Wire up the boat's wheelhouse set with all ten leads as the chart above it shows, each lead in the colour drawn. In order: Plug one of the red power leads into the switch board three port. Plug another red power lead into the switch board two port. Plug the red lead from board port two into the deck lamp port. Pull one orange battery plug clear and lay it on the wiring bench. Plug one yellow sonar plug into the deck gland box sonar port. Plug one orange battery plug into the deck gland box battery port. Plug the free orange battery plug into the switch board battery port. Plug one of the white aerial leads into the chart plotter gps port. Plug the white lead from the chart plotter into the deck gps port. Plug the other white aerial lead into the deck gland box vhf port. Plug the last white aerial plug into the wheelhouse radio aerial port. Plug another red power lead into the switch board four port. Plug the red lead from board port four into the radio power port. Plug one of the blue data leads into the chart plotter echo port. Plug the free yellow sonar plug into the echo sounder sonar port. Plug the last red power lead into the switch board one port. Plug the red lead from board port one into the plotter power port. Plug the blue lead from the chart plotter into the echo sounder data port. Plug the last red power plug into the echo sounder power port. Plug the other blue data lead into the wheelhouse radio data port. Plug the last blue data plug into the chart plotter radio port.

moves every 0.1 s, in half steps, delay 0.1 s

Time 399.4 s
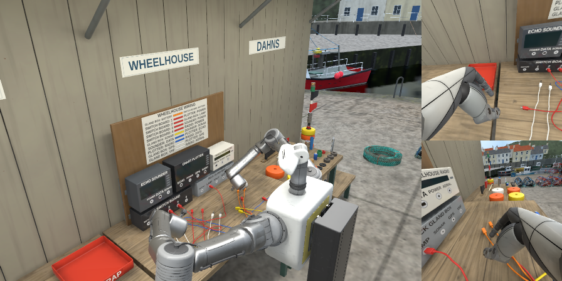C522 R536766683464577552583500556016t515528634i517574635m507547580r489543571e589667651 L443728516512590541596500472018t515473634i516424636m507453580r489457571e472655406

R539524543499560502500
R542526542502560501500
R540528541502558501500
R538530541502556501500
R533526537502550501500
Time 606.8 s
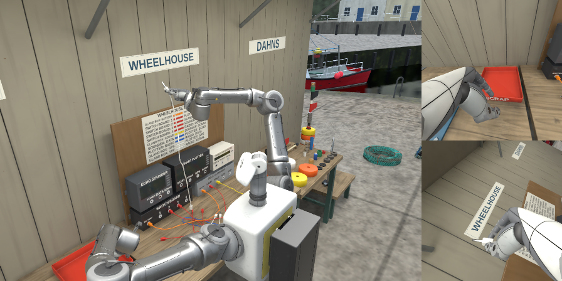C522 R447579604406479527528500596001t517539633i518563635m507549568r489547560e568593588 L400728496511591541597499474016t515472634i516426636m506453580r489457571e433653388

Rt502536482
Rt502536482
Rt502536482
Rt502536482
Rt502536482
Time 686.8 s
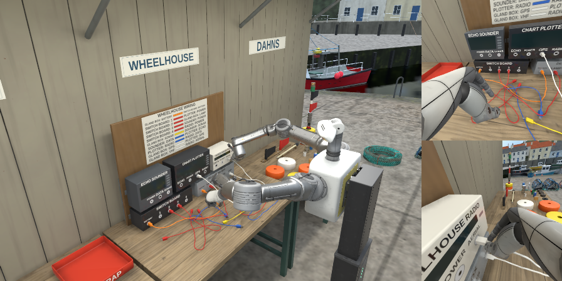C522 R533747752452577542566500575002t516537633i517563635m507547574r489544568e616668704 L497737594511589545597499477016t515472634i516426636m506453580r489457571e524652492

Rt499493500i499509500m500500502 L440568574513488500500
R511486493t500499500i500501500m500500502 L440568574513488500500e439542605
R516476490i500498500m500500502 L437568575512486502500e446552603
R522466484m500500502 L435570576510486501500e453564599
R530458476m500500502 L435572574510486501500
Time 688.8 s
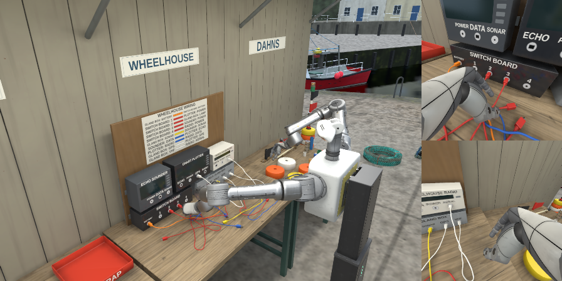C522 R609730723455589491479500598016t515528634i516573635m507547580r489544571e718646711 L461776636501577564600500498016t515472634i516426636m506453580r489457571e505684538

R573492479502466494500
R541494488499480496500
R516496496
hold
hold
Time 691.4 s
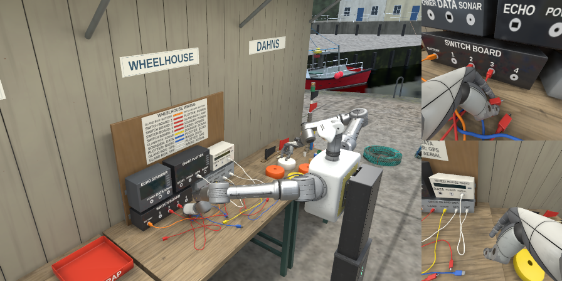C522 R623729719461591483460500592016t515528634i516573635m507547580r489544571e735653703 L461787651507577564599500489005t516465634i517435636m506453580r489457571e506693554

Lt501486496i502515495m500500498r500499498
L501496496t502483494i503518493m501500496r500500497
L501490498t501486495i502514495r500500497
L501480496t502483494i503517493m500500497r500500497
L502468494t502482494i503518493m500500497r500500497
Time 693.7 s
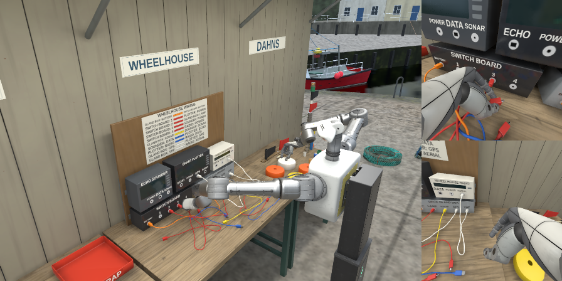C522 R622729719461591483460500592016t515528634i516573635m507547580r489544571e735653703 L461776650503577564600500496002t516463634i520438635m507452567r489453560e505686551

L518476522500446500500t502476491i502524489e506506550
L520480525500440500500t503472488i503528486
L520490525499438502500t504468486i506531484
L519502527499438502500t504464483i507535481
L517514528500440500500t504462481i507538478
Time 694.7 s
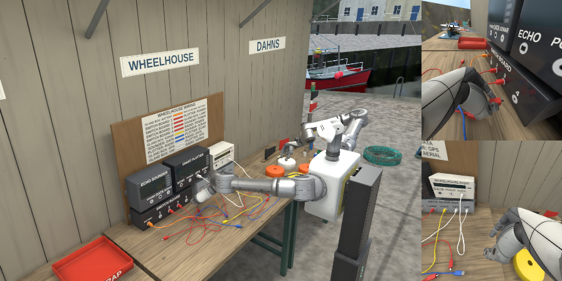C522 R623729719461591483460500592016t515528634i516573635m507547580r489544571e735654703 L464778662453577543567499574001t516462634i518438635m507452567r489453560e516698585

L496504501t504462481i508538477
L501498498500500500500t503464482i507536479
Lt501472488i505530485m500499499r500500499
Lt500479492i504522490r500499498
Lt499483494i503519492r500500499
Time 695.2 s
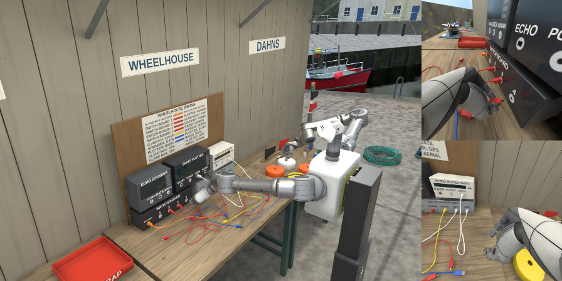C522 R623729719461591483460500592016t515528634i516573635m507547580r489544571e735654703 L462780664452577543566500575001t516462634i518438635m507452567r489453560e517700588

Lt499483494
L499498496t499482494m500500501
L497498495t499482494r500500501
Lt499482494
Lt499481494
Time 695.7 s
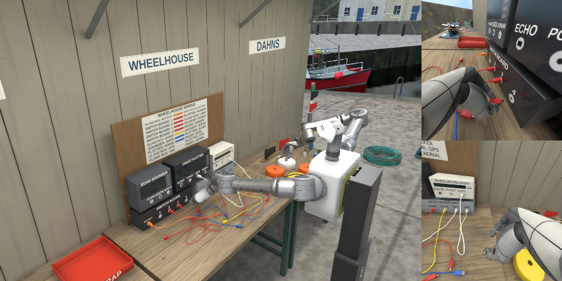C522 R623729719461591483460500592016t515528634i516573635m507547580r489544571e735654703 L461780664452577543566500575003t516464634i518438635m507451567r489453560e517700588

Lt499481494
Lt499481494
L498498499500498500500t498481493
L493498504500496500500t498481493
L487498509500494500500t498481493
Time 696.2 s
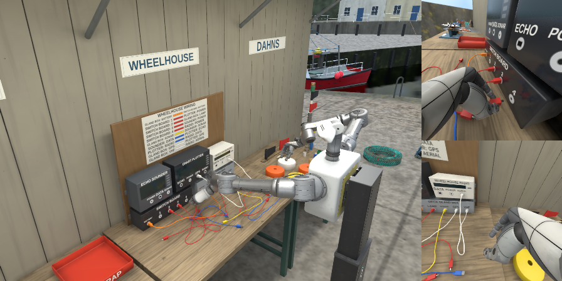C522 R623729719461591483460500592016t515528634i516573635m507547580r489544571e735654703 L461780664452577542565500576003t516464634i518438635m507451567r489453560e518701589

L484498512500492500500t498482493
L486500512500494500500t498482493
L489498507t498481494
L491498503t497481494
L491496501t497481494
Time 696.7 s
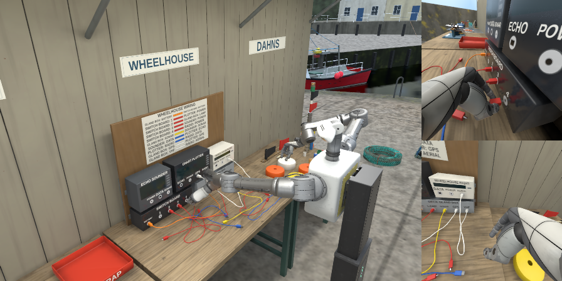C522 R623729719461591483460500592016t515528634i516573635m507547580r489544571e735654703 L457780667450577540562500578003t516464634i518438635m507451567r489453560e522703595

L493498502t497481493
L493498504t497479492i503520491
Lt498475490i504524489
Lt498471488i505528487
Lt499467486i506531484
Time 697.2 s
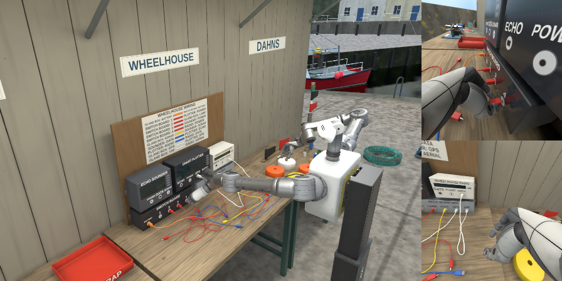C522 R623729719461591483460500592016t515528634i516573635m507547580r489544571e735654703 L456780668450577540562500578003t516464634i517439635m507451567r489453560e523703596

Lt500464483i506534481
L496498501t501461480i507538477
Lt501461480
Lt501462481
Lt500462481
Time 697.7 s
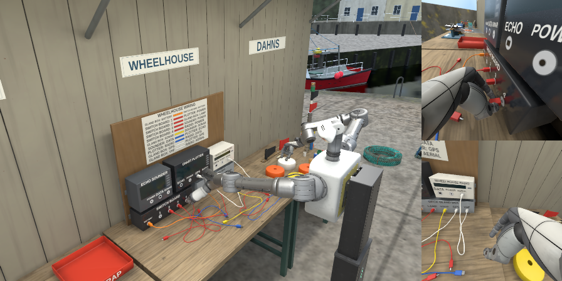C522 R623729719461591483460500592016t515528634i516573635m507547580r489544571e735654703 L456780668450577540562500578002t516463633i518439635m507451567r489453560e523703596

L491500503t500462481
L488502507t500462481
L487500509t500462481
L485500508t500462481
L488500505t499462481
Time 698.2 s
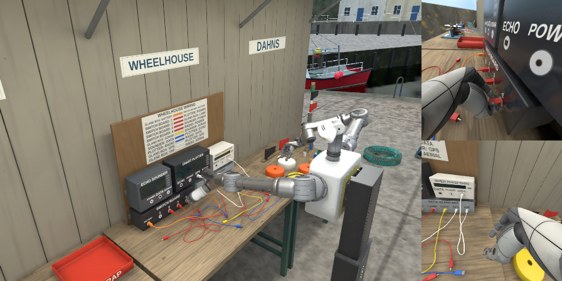C522 R623728719461591483460500592016t515528634i516573635m507547580r489544571e734654703 L455780669450577540562500578002t516463633i518439635m507451567r489453560e525704598

L488500505t505461480i508537478
Lt505461480
Lt505462480
Lt505462480
Lt505462480
L491500503t502477492i504522491
L496498499t500498500i500502500
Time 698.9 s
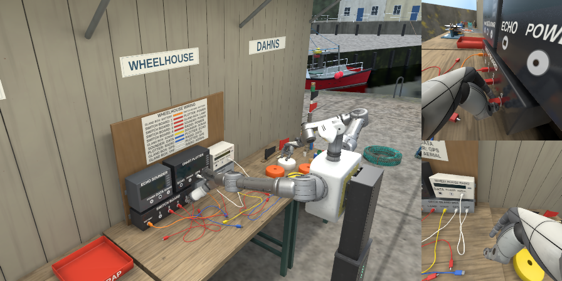C522 R623728719461591483460500592016t515528634i516573635m507547580r489544571e734653703 L455780670450577539562500578002t516463633i517438635m507451567r489453560e525704599

L499498498t500501500i500499500
hold
L501498496t500500499i500500499
L506496494t500500499i500500499
L510496488502502501500t499504500i499496500
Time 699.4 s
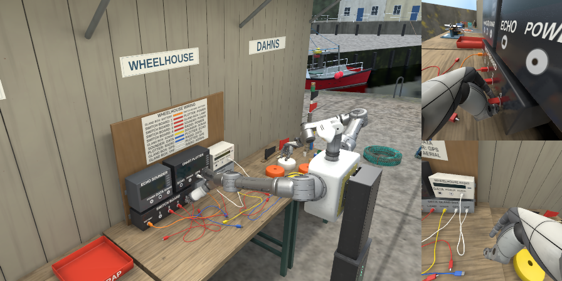C522 R622729719461591483460500592016t515528634i516573635m507547580r489544571e735654703 L455780670450577540562500578006t516465633i517436635m507451567r489453560e524704598

L518498482502504501500i499495500m500502504r500502505
L521500479500506500500t500496500i501505499m500502512r500504511
L519502481500506500500t501486497i502515496m500502508r500503507
L513502485500506500500t500501501i500499501m500500508r500501507
L509500490t499502501i499497501r500500503
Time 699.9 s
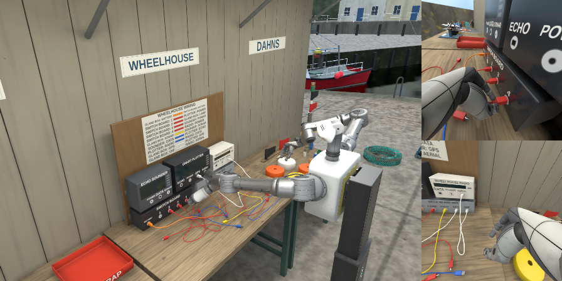C522 R623729719461591483460500592016t515528634i516573635m507547580r489544571e735654703 L459780666451576543566500575000t517460633i518440634m507453577r489457569e519701591

Lt499499500i500501500r500500502
Lt501485495i502516494m500500498r500499497
Lt500501501i500499501m499500501r500500501
L501498498t499504502r500500501
Lt500495499i501505499m500500501r500500501
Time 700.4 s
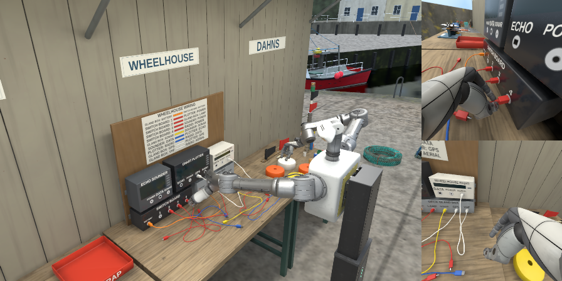C522 R623729719461591483460500592016t515528634i516573635m507547580r489544571e735654703 L460780666452576543566500575001t516463634i517438635m506453580r489457571e519701590

Lt502480493i504519492m500500496r500500497
L499498498t503472488i505527487m500500496
L496498501t503476490r500500497
L493498504t502477490m500500497r500500497
L489500507t502477490m500500497r500500497
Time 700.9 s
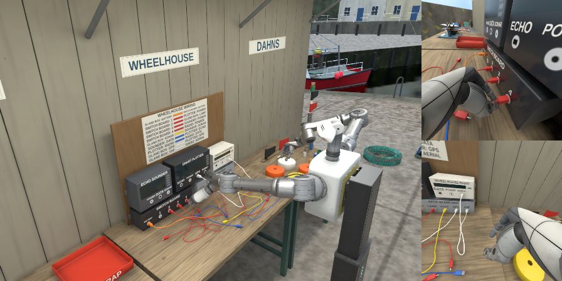C522 R623728719461591483460500592016t515528634i516573635m507547580r489544571e735654703 L459780666452577542566500575000t517458633i518441634m507453576r489456567e519702591

L484500510t502476490m500500497r500500497
L484500512t502476490m500500497r500499497
L482502511t502476490m500500497r500499497
Lt503476490m500500497r500499497
L484502510t503476490m500500497
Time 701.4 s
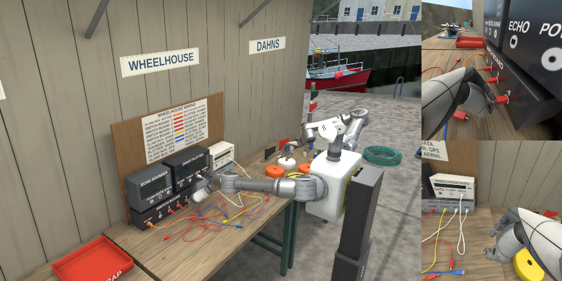C522 R623728719461590483460500592016t515528634i516573635m507547580r489544571e734653703 L459780666452577542566500575000t517458633i518441634m507453572r489455563e521703592

Lt503476490m500500497r500499498
Lt503476490m500499498
L487502509t502477490i504524489r500499499
L491500503t501485494i503515493m500500502r500500502
L496498499t499501499i500499499m500502505r500501506
Lt498512501i498487501m500501507
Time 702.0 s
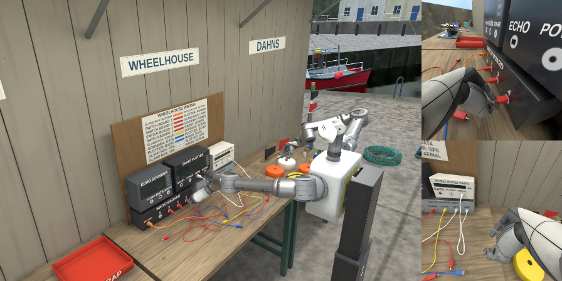C522 R623729719461591483460500592016t515528634i516573635m507547580r489544571e734653703 L459780666452577542566500575000t517459633i518441634m507453571r489455563e520702592

L498498499t498514501i498485501r500501506
Lt498514502i498484502m500500503r500501506
L504494495t499506501i499494501m500500502
L507486492t500501500i500499500m500500502
L510478488i500502500m500500502
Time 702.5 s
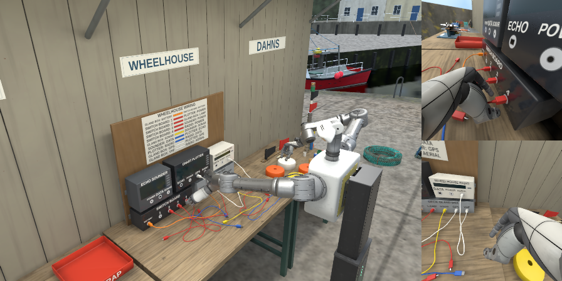C522 R623729719461591483460500592016t515528634i516573635m507547580r489544571e735654703 L459779667452576543566500575018t515473634i516424636m507453577r489456571e519701591

L514470483i500502500m500500502
L524464478m500500502
L536458465m500500502
L548460452500502500500
L548472439500516500500
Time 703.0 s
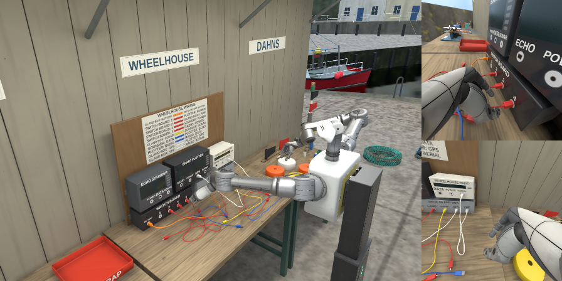C522 R623729719461591483460500592016t515528634i516573635m507547580r489544571e735654703 L466771659452576543567500574016t515472634i516426636m507453579r489456571e513692582

L542490431500530500500
L537512421498544499500
L533528420498550499500
L531534428501546498500
L526532443501538498500
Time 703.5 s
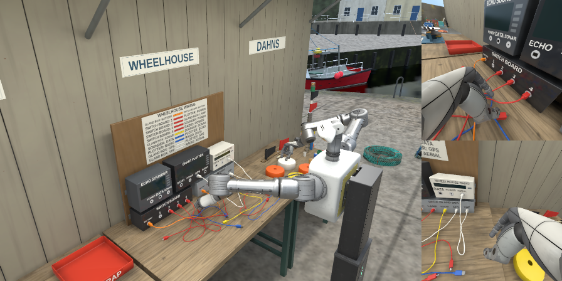C522 R622729719461591483460500592016t515528634i516573635m507547580r489544571e735654703 L477774642470576557589501546016t515472634i516426636m507453580r489456571e505686556

L516520467499522498500
hold
L501498498500502500500
hold
hold
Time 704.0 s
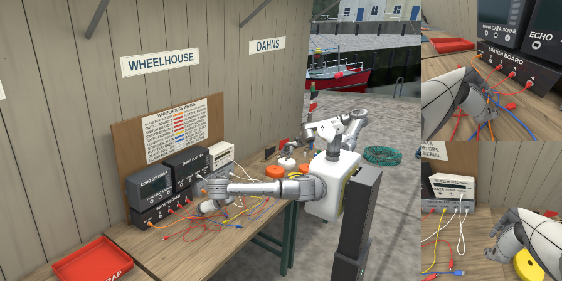C522 R623729719461591483460500592016t515528634i516573635m507547580r489544571e735654703 L479776638477577560593500536016t515472634i516426636m507453580r489456571e505685551

L493500517487498496500t500499500i500503499
L482502538472498489500t500501500i500502499
L476504559459500483500t500495499i500507498r500500499
L474508570451500481500t500500501i500500501r500501500
L478512564455500482500t500500501i500498500
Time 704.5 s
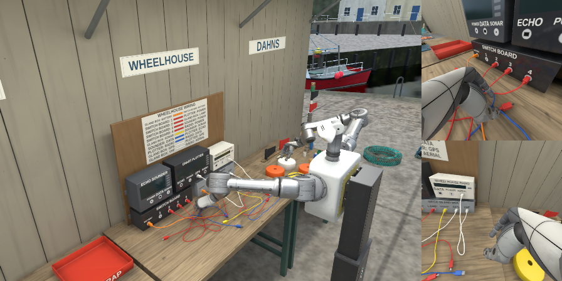C522 R622729719461591483460500592016t515528634i516573635m507547580r489544571e735654703 L474779648485592537593501537012t515470634i516431635m507453580r489456571e508684568

L483520549465500485500t500494499i501504499m500500499r500500499
L491526522481500492500t500498500i499501500m500500501r500499500
L498530501t500496499i500503500m500499500
L501526490t500493498i500506499m500500498r500500498
L503520490t500499500i500501500m500500501r500500501
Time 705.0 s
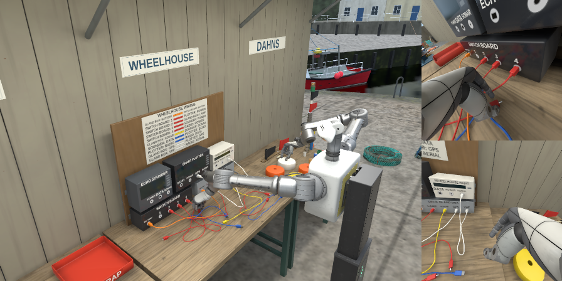C522 R623729719461591483460500592016t515528634i516573635m507547580r489544571e735654703 L472786654491597521593500537008t516466633i517432635m507453579r489456571e512690580

L501510496t500498501i500502501m500500501
Lt499503501i500498501
Lt500494498i501507498m500500499r500500499
Lt501486496i502515495m500500496r500500497
L501498502t501483495i502516495
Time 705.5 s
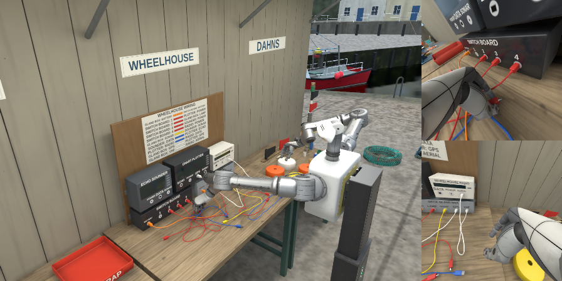C522 R623729719461591483460500592016t515528634i516573635m507547580r489544571e735654703 L473787654491597521593500537002t516463633i517436634m507453579r489456570e512691580

L499498510t501485496m500500496r500500497
L498498520t501486495m500500497r500500497
L497496524t501486495i502514495m500500497r500500497
L497496522t501485495m500500497r500500497
L498498514500500500500t501486496
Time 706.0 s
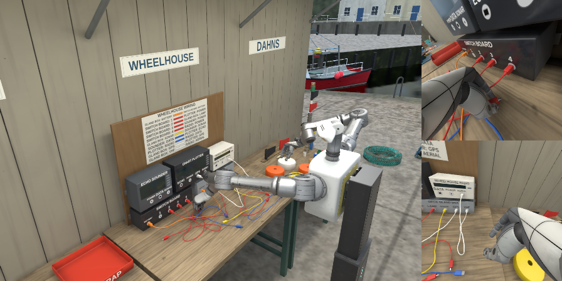C522 R623729719461591483460500592016t515528634i516573635m507547580r489544571e735654703 L472787659491597521593500537001t517462633i517436635m507453573r489456566e514693584

L498498506t501490497i502510497m499500500r499500500
Lt499499499i500501499m500500502r500500504
Lt499506501i499494501m500500502r500500506
Lt499506501i499493501m500502505
Lt499506501i499493501r500500503
